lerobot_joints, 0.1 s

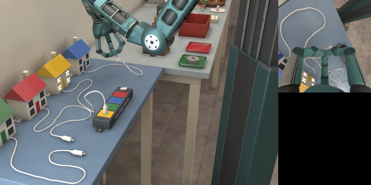R joints 44 24 96 -37 -105 -147, 308 -321 112, -26 15 -95, 14 98 11, 1, tips 0 -9 136, 6 3 134, -8 5 136. Torso joints 757. Base. Camera 544 856 606, -24 -84 -48, -96 28 0
{"j1.pos": 43.7, "j2.pos": 23.5, "j3.pos": 95.9, "j4.pos": -36.8, "j5.pos": -105.4, "j6.pos": -147.0, "grip.pos": 0, "thumb_x.pos": 0.0, "thumb_y.pos": -9.3, "thumb_z.pos": 136.5, "index_x.pos": 6.0, "index_y.pos": 3.4, "index_z.pos": 134.0, "middle_x.pos": -8.2, "middle_y.pos": 4.8, "middle_z.pos": 136.0, "t1.pos": 757.0, "forward.pos": 0.0, "left.pos": 0.0, "turn_left.pos": 0.0}

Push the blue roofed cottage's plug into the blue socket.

{"j1.pos": 37.9, "j2.pos": 14.3, "j3.pos": 113.2, "j4.pos": -39.2, "j5.pos": -104.8, "j6.pos": -142.0, "grip.pos": 0, "thumb_x.pos": 0.0, "thumb_y.pos": 0.1, "thumb_z.pos": 129.9, "index_x.pos": -3.5, "index_y.pos": -2.0, "index_z.pos": 127.0, "middle_x.pos": 4.7, "middle_y.pos": -2.2, "middle_z.pos": 125.9, "t1.pos": 757.0, "forward.pos": 0.0, "left.pos": 0.0, "turn_left.pos": 0.0}
